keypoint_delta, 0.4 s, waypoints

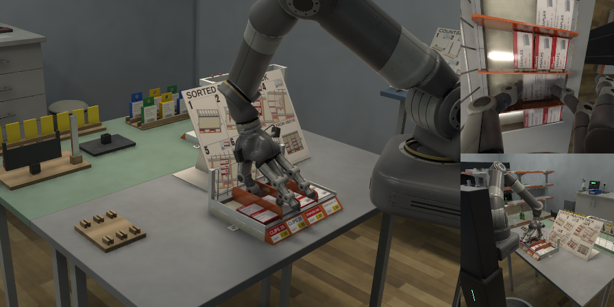R 114 622 1264, 30 95 -6, 68 -26 -69, 53, tips 0 -40 176, 30 113 166, 0 36 178, -30 113 166. Base. Camera 680, 1 37 93, 100 -3 0

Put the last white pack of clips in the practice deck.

R498496502504500496498501502t500505499m500500500r500500500
